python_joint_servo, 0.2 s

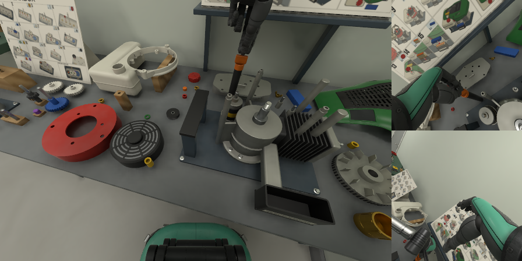R joints -25 138 116 88 93 -87 32, 471 -115 569, 45 21 -87, 79 37 49, 96, tips 15 -12 123, 21 106 124, 4 106 125, -13 107 122, -28 104 102. L joints 146 7 -104 84 96 -66 59, 566 -117 222, 1 1 -100, -94 33 0, 0, tips 15 -45 123, 24 -51 125, 6 -50 124, -10 -40 64, -21 -39 58. Torso joints 107. Base. Head 0 35. Camera 224 0 361, 58 0 -81, 0 -100 0
right.servo_j([-0.432, 2.408, 2.023, 1.530, 1.620, -1.524, 0.555])
right.gripper.move(0.096)
right.move_thumb(0.015, -0.012, 0.123)
right.move_index(0.021, 0.106, 0.124)
right.move_middle(0.004, 0.106, 0.125)
right.move_ring(-0.013, 0.107, 0.122)
right.move_little(-0.028, 0.104, 0.102)
left.servo_j([2.548, 0.131, -1.814, 1.460, 1.674, -1.152, 1.027])
left.gripper.move(0.000)
left.move_thumb(0.015, -0.045, 0.123)
left.move_index(0.024, -0.051, 0.125)
left.move_middle(0.006, -0.050, 0.124)
left.move_ring(-0.010, -0.040, 0.064)
left.move_little(-0.021, -0.039, 0.058)
torso.move(0.107)
base.move(0.000, 0.000, 0.000)
head.move(0.001, 0.620)

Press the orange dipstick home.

left.move_thumb(0.015, -0.046, 0.123)
left.move_index(0.023, -0.049, 0.125)
left.move_middle(0.006, -0.050, 0.125)
left.move_ring(-0.010, -0.040, 0.061)
left.move_little(-0.020, -0.040, 0.056)
head.move(0.002, 0.619)
